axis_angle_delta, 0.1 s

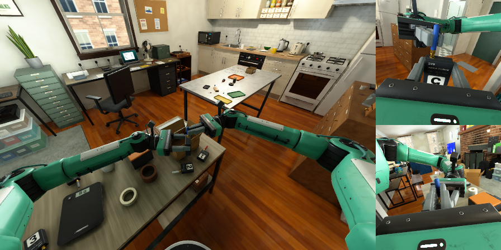R 521 -7 356, -40 92 0, 92 40 0, 9. L 503 1 306, -1 -100 1, -100 1 0, 54. Base. Head 0 40. Camera 141 0 710, 76 0 -65, 0 -100 0

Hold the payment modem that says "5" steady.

right position: -0.3 0.0 -0.1; rotation: 0.00 0.01 -1.00 9.1; gripper: 0.6
left position: 0.0 0.0 0.1; rotation: 0.07 0.62 0.78 0.3; gripper: 4.4
base: 0.0 0.0 0.0
head: 0.1 0.0
